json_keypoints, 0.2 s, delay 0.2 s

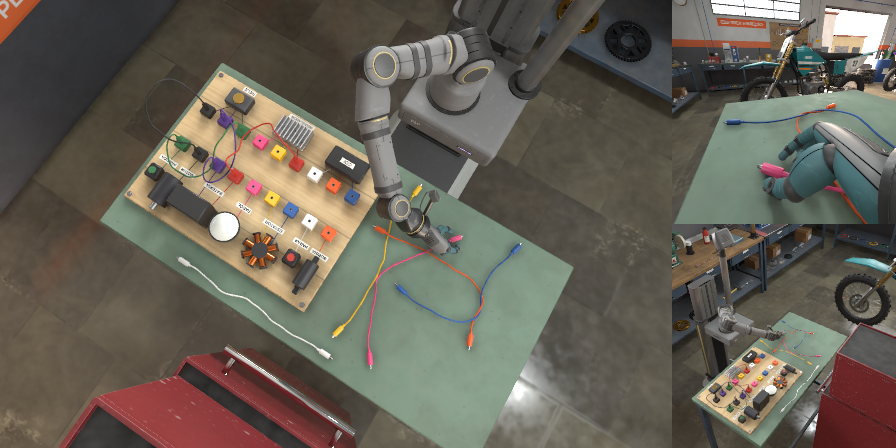R 416 205 3, -56 43 -71, 60 80 0, 17, tips 13 19 104, 13 60 105, 5 37 62. Base. Camera 787 75 1159, -20 -12 -97, -53 85 0
{"arm": {"points": [483.2, 153.5, 87.7, 404.6, 189.8, 2.6, 426.9, 219.3, 2.6], "thumb": [12.6, 18.9, 104.3], "index": [12.7, 60.2, 105.2], "middle": [5.4, 36.8, 62.0]}, "base": [0.0, 0.0, 0.000]}

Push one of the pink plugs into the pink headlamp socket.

{"arm": {"points": [482.3, 152.8, 81.6, 403.8, 189.0, -3.7, 426.2, 218.6, -3.7], "thumb": [12.5, 18.8, 103.9], "index": [12.7, 59.2, 105.6], "middle": [5.4, 36.9, 62.2]}, "base": [0.0, -0.1, 0.000]}
